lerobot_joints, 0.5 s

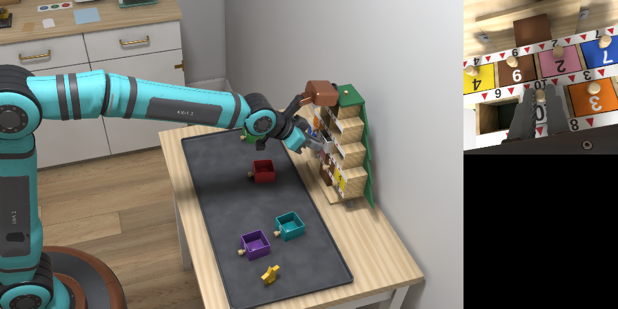R joints -7 8 103 -3 18 3, 887 92 161, 77 7 -63, -10 99 -1, 12. Camera 487 -849 1050, 13 72 -68, 98 -18 -1
{"j1.pos": -6.5, "j2.pos": 8.1, "j3.pos": 103.2, "j4.pos": -2.6, "j5.pos": 17.7, "j6.pos": 2.6, "grip.pos": 11}

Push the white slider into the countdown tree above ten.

{"j1.pos": -6.5, "j2.pos": 8.9, "j3.pos": 104.4, "j4.pos": -4.7, "j5.pos": 9.1, "j6.pos": 4.8, "grip.pos": 22}
